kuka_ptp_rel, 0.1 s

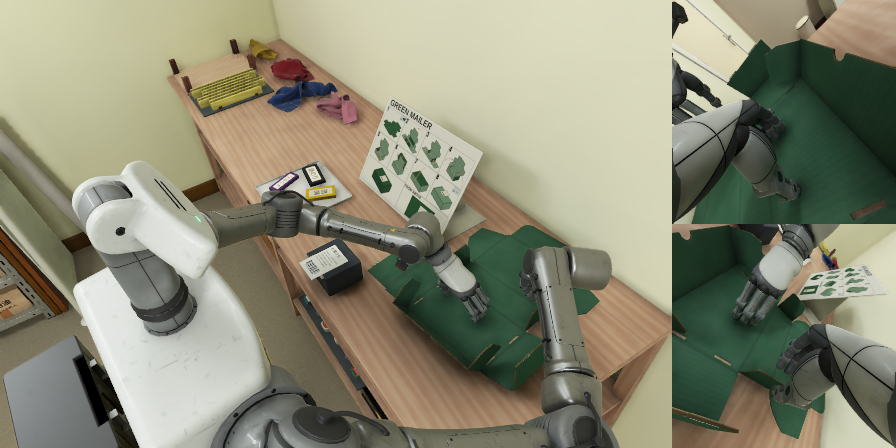R joints 52 34 -46 80 70 -64 -45, 742 -134 94, 23 -13 -97, 13 99 -10, 26, tips 15 30 134, 25 72 135, 7 73 135, -11 73 132. L joints 50 32 -63 90 71 -48 -35, 643 16 17, 18 -1 -98, -2 100 -2, 80, tips 11 -4 133, 25 -103 134, 7 -96 135, -11 -97 131. Torso joints 797. Base. Camera 47 -455 1016, 37 64 -68, 79 -60 -13

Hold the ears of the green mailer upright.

R: PTP_REL {A1 -0.31, A2 -0.39, A3 -0.20, A4 -0.69, A5 -0.19, A6 0.57, A7 -0.49}
R: GRIP(21.8)
R: SET_thumb({thumb_x -0.6, thumb_y 1.4, thumb_z -0.2})
R: SET_middle({middle_x 0.0, middle_y 1.3, middle_z -0.2})
R: SET_ring({ring_x 0.0, ring_y -2.2, ring_z 0.0})
L: GRIP(64.8)
